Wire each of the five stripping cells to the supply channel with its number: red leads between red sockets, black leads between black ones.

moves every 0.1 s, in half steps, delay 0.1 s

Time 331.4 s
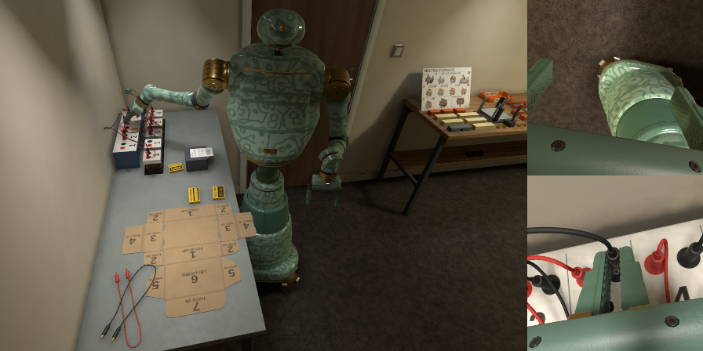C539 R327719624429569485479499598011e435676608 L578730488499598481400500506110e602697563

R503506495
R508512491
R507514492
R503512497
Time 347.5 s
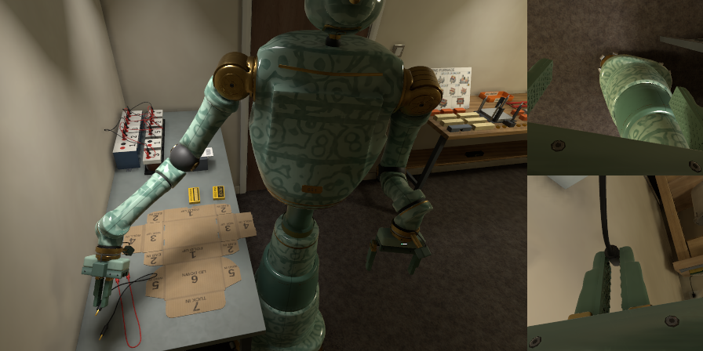C539 R400711361492571430599500489011e448648452 L603686380499598481400500507110e618657457

R500474500e502462493 L500472500e492462506
R501484502e502478496 L500484500e489478506
Le488494504
R500498500
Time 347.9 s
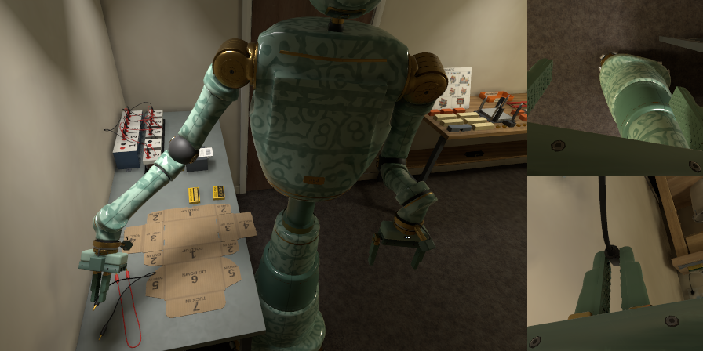C539 R400706361492571430599500489011e448640451 L603680380499598481400500507110e616649458

hold
L500498500
hold
hold
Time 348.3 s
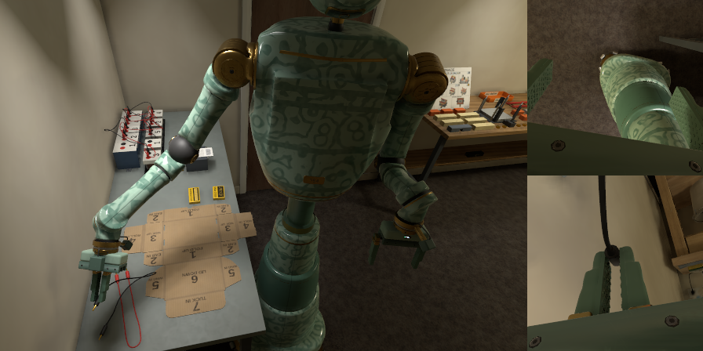C539 R400706361492571430599500489011e448640451 L603680380499598481400500507110e615650458

hold
R501486502503488510500
R500470503506476523500
R501456504510464531500
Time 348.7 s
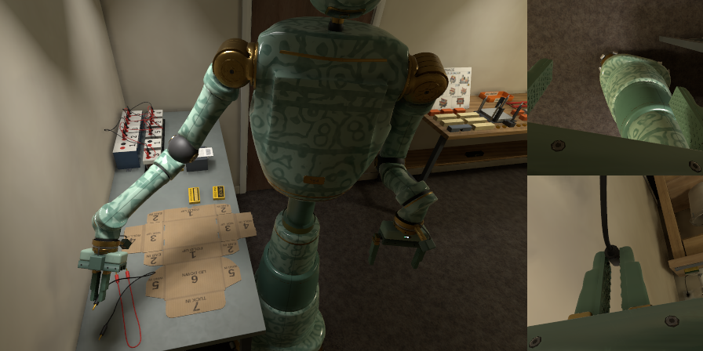C539 R400704361493571430600505495011e448640452 L603680380499598481400500507110e615649458

R502450506512456537500
R502448506513450538500
R502448506515446537500
R502448506515444534500
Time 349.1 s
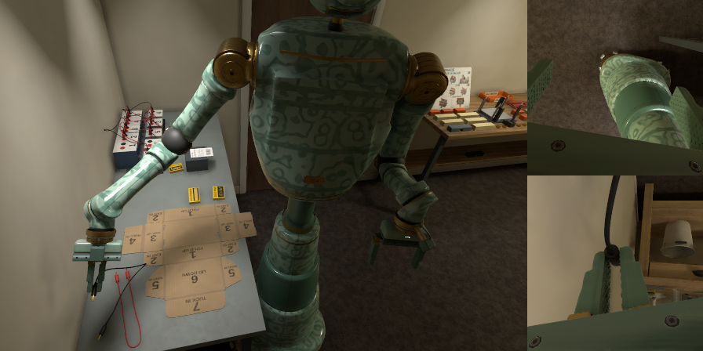C539 R400694363495576435591530528011e442637457 L603680380499598481400500507110e615649458

R502450506516444533500
R502450506514444533500
R502448506514444533500
R501446507511444532500
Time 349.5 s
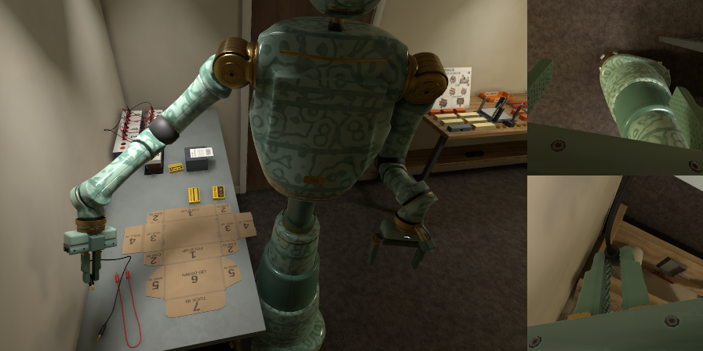C539 R400683364500582443562545564011e433629459 L603680380499598481400500507110e615649458

R501446507508444532500
R499444506505446535500
R498442504502448537500
R500442503496450539500
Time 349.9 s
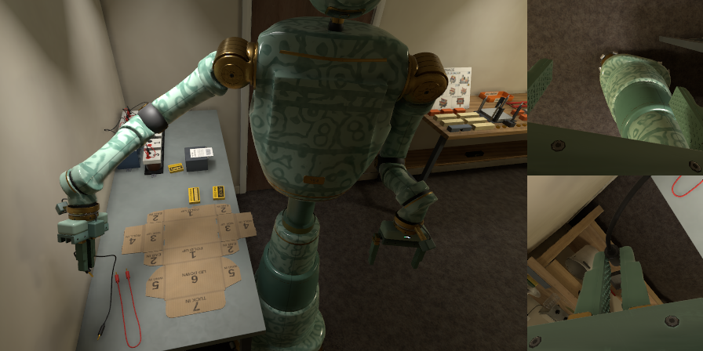C539 R400671365501585448520551584011e425620461 L603680380499598481400500507110e615649458

R500442503494452541500
R498442501492454545500
R497444500491454546500
R496446501489456547500
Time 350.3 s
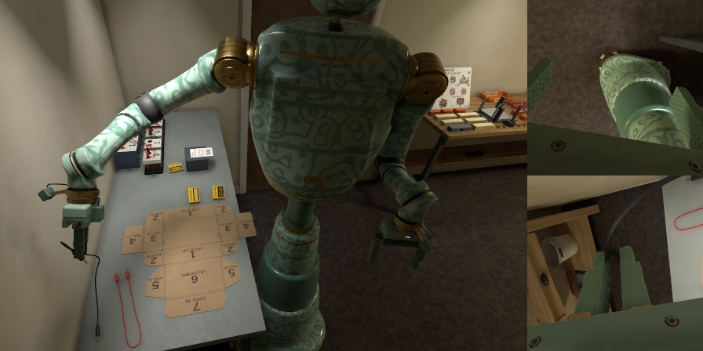C539 R400659365493582443473553580011e422614466 L603680380499598481400500507110e615649458

R496444501489458547500e505498525
R497444500491460549500
R497444500495460551500
R497444500497460551500
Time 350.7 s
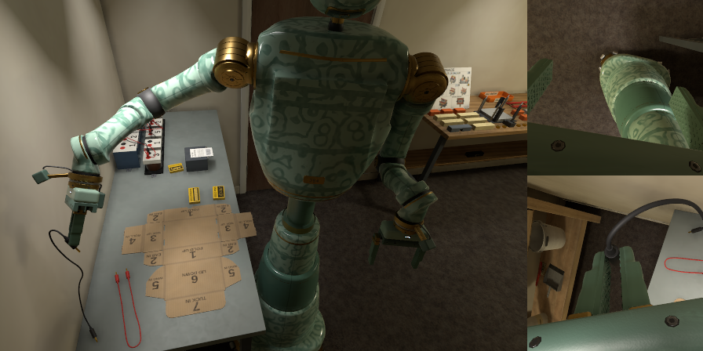C539 R400648365484574435434541563011e422613471 L603680380499598481400500507110e615649458

R502444499499458547500
R518442493498460545500
R540440486496462542500
R576448470491470530500
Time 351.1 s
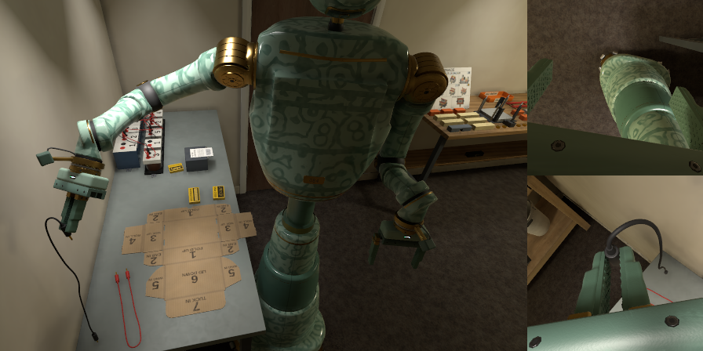C539 R402636364480567429409514539011e421609475 L602680380499598481400500507110e615649458

R607456454487478516500
R622462447486484509500
R626466446488486507500
R628472448497486505500
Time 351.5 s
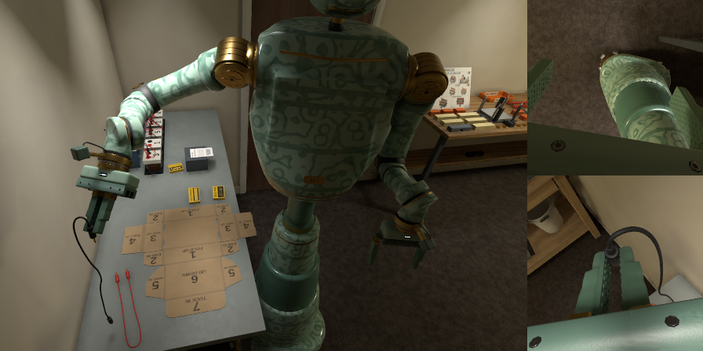C539 R424627355483558421403504523011e420609470 L603680380499598481400500507110e615649458

R625480451503488503500e488496399
R618492456511490501500e515530385
R615500458517492499500e540552378
R621502456522490498500e559552367
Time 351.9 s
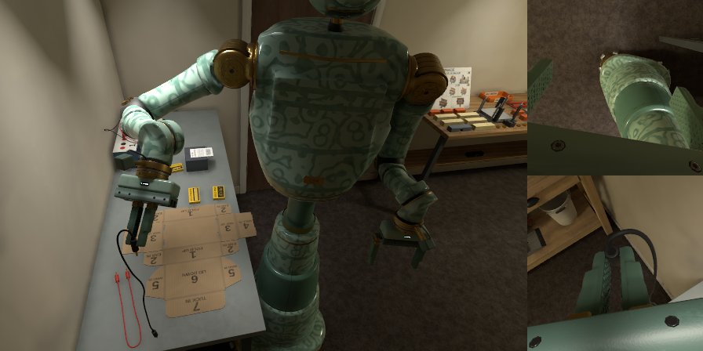C539 R449624345487561422401501517011e419611450 L603680380499598481400501507110e615650458

R626502455523490500500
R608500462520492499500
R578498473514494499500
R541500487509496498500
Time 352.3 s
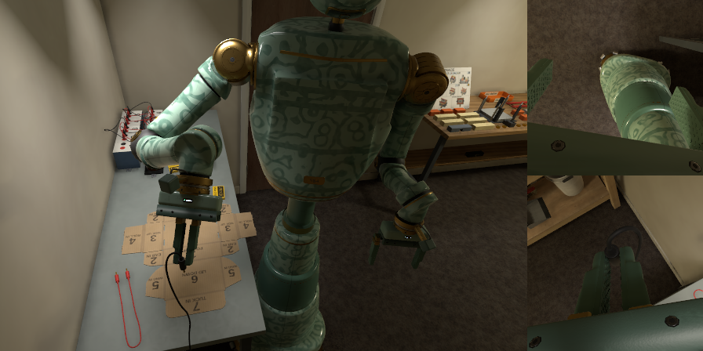C539 R472624337492572431401500511011e433620423 L603680380499598481400500507110e615649458

hold
hold
hold
R500498500
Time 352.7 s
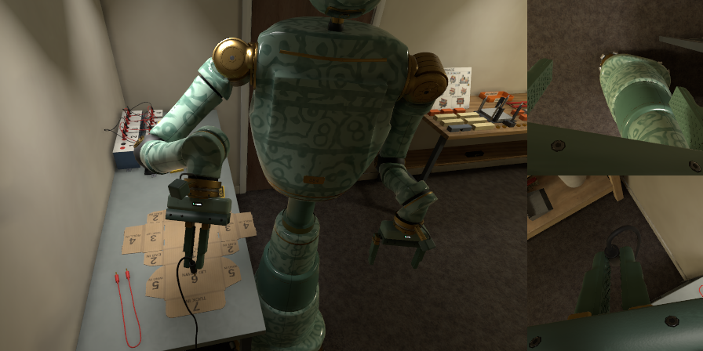C539 R475625336493574433400500510011e437620418 L602680380499598481400500507110e615649458

hold
hold
hold
hold
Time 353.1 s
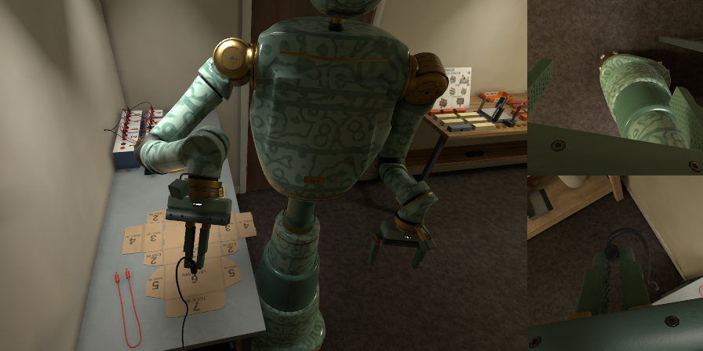C539 R476625336493574433400500510011e436620418 L603680380499598481400500507110e615649458

hold
hold
hold
hold
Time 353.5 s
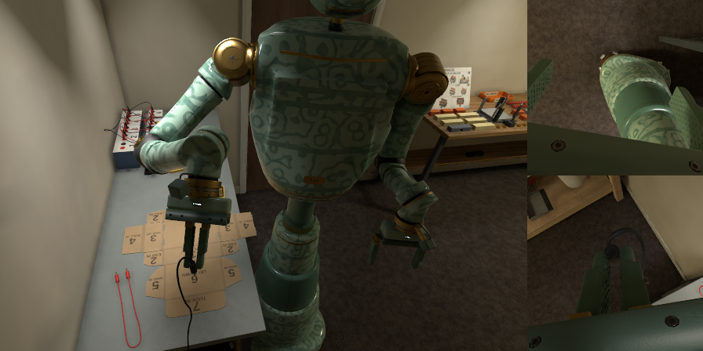C539 R475625336493574433400500510011e436620418 L603680380499598481400500507110e615649458

hold
hold
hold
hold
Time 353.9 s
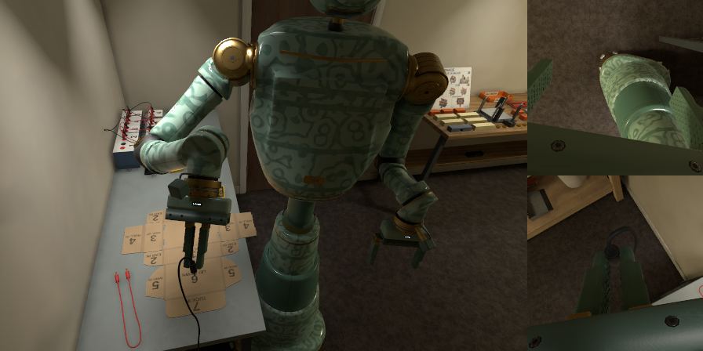C539 R475625336493574433400500510011e436620418 L603680380499598481400500507110e615649458

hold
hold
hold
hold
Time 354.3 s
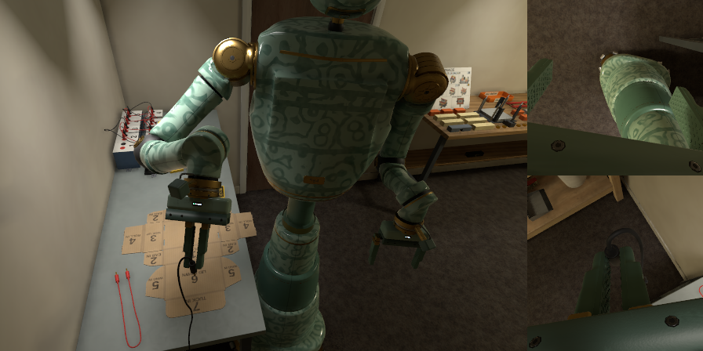C539 R475625336493574433400500510011e436620418 L603680380499598481400500507110e615649458

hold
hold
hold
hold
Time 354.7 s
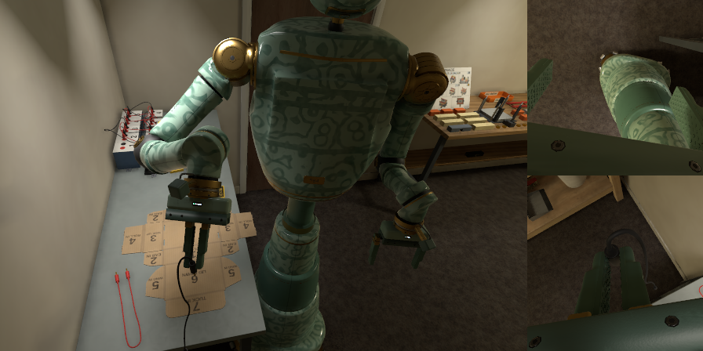C539 R475625336493574433400500510011e436620418 L603680380499598481400500507110e615649458

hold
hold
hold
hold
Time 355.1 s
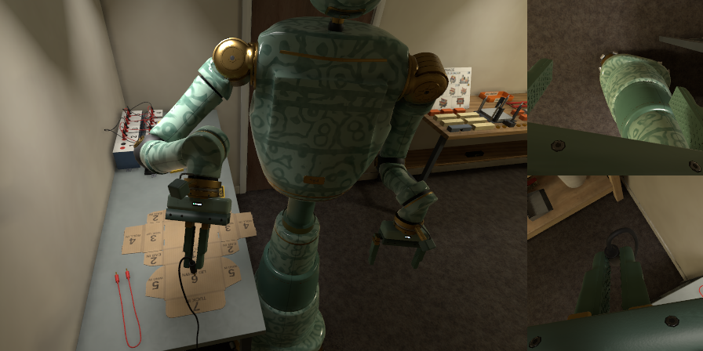C539 R475625336493574433400500510011e436620418 L603680380499598481400500507110e615649458

B497499498
B491496494
B483492488
B475489483
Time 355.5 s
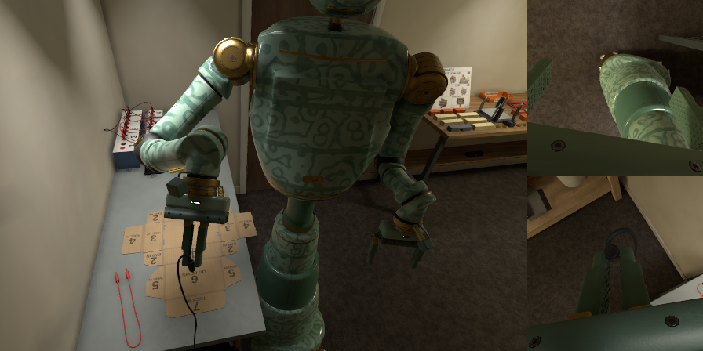C539 R474625338492574433401500511011e436620420 L601680381499598481400500508110e615649459

B468486479
B463484476
B459482472
B455481470
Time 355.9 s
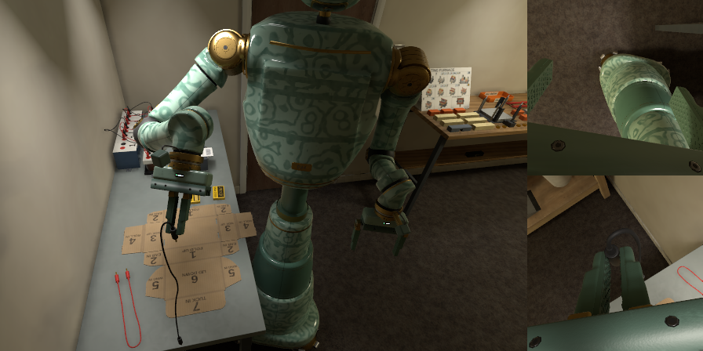C539 R461625358488574434402500517011e429620440 L591680393498598481401500514110e610649468

B454480469
B453480469
B454480469
B457481471
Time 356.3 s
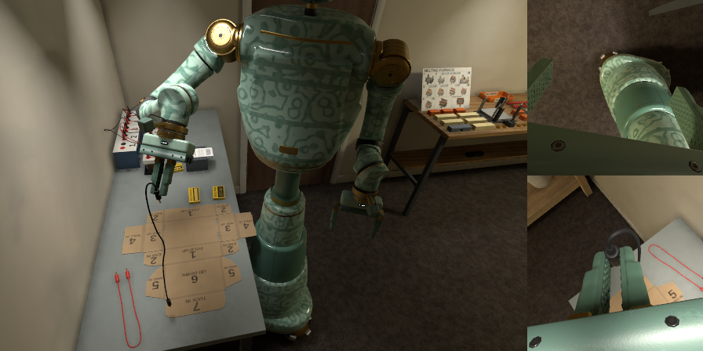C539 R446625387482574435404500526011e422620471 L578680409496598481403500523110e604649482

B461483473
B466486477
B472488481
B479490486
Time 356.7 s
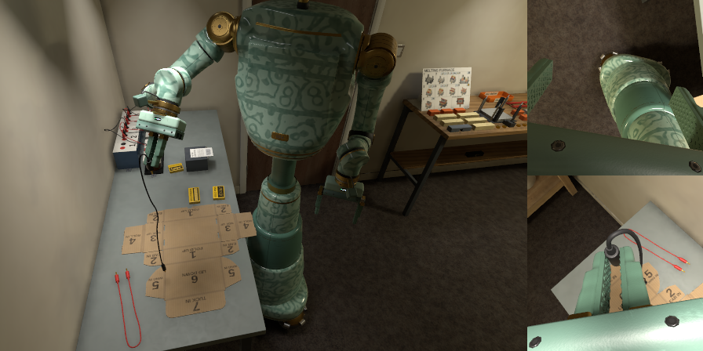C539 R435624411478574436406500533011e418620498 L569680424495598481405501531110e601649495

B486494491
hold
B496497498
B493494495
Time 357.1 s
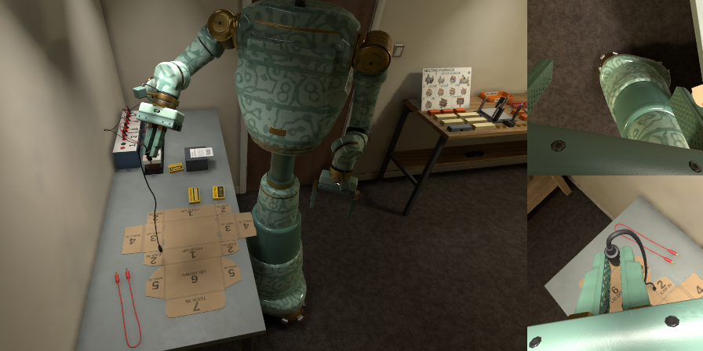C539 R432624419476574437407500536011e417620508 L567680429494598481405501533110e600649500

B487490491
B482486487
B477482484
B473479480
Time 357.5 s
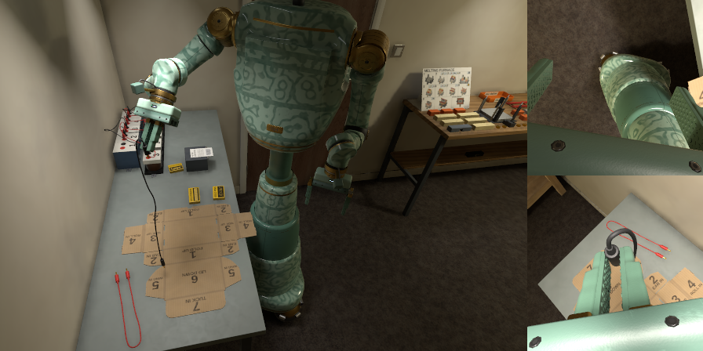C539 R427625429474574438408500538011e415620517 L562680434493598482406500535110e597650504

B470477478
B467475476
B465473475
B464472475
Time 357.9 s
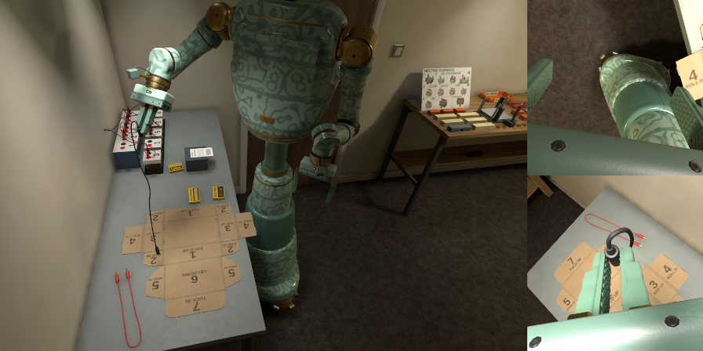C539 R417625451470574440410500544011e410620539 L552680448492598482409500542110e591649515

B463472475
B464473475
B466475476
B469477478
